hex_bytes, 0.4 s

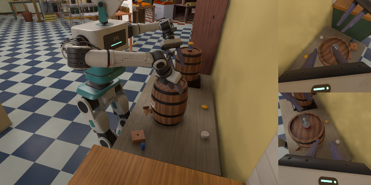R 193 468 755, 45 79 40, 68 -2 -73, 46. L 230 421 943, 28 79 -55, -89 0 -45, 64. Base. Camera 787, 0 54 84, 100 1 0

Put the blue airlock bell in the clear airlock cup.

34E79D8888AF74A6E8A356C940AA348E679F6C67F0800800800
